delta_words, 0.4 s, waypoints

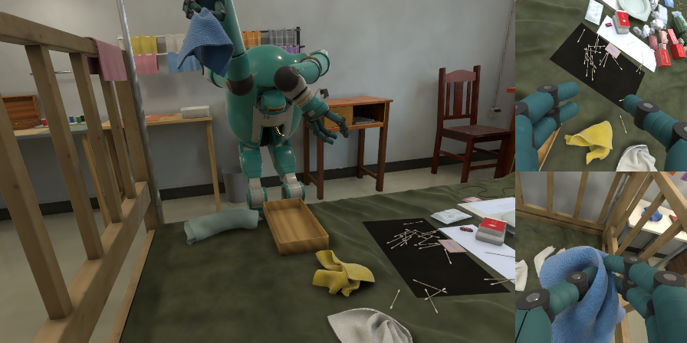R -120 -135 747, -6 50 -86, -91 -38 -16, 1, tips 0 -8 142, 12 10 145, -12 10 147. L 234 197 876, 66 75 4, 44 -34 -83, 44, tips 0 31 145, 12 -30 146, -12 -30 147. Base. Camera 597, -2 32 95, 100 6 0

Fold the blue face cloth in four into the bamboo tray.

R right 2 near 1 tipaway 0 close 1t500513494i500489495m500482492 L right 2 tipaway 0 open 1t500501500i500499500m500500500 B500500500
